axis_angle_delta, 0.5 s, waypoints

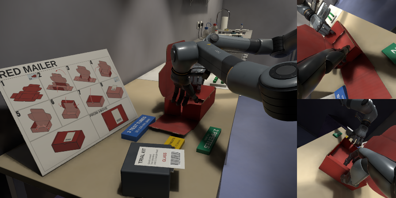R 562 -159 58, 1 17 -99, 8 98 17, 15, tips 17 24 123, 25 67 124, 6 44 71, -13 41 63. L 579 106 65, 19 23 -95, -5 97 22, 0, tips 67 -95 80, 27 -81 105, 6 -85 111, -16 -79 106. Base. Camera 354 867 404, 39 -85 -36, -91 -41 -1

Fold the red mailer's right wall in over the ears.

right position: 0.2 -0.6 -0.5; rotation: 0.41 0.91 0.02 0.3; gripper: 0.0; thumb: 0.1 1.4 -0.2; index: 0.0 -1.2 -0.2; middle: 0.0 0.0 -0.2; ring: 0.0 0.0 -0.1
left position: 0.2 0.3 -1.0; rotation: 0.86 0.36 0.37 2.0; thumb: 0.1 0.0 0.0; index: 0.0 -0.1 0.1; middle: 0.0 0.0 0.1; ring: 0.0 0.0 0.0
base: 0.0 0.0 0.0
